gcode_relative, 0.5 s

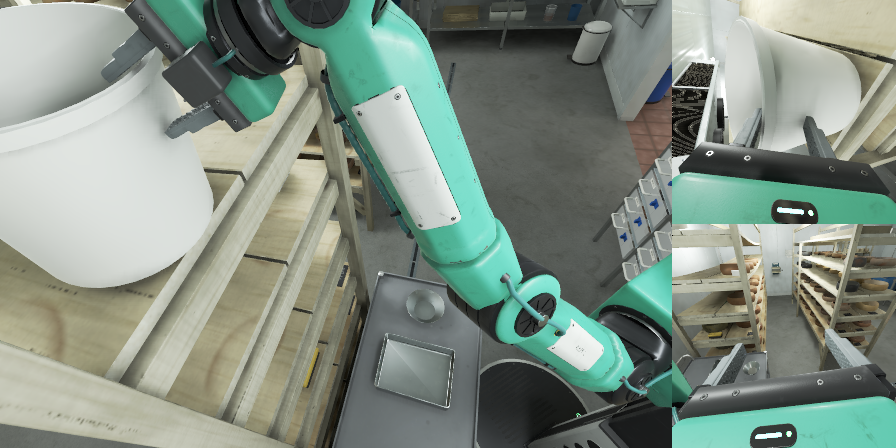R 266 -330 1663, 76 62 -19, 65 -75 15, 110. L 442 726 2046, 56 73 -39, -24 -30 -92, 56. Camera 96 680 2190, 60 -18 -78, -45 -88 -14

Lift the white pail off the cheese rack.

T1 G91 G1 X0.5 Y0.9 Z0.1
T2 G91 G1 X-26.2 Y-32.2 Z-22.5 A-7.6 B5.8 C-0.2 S43.1
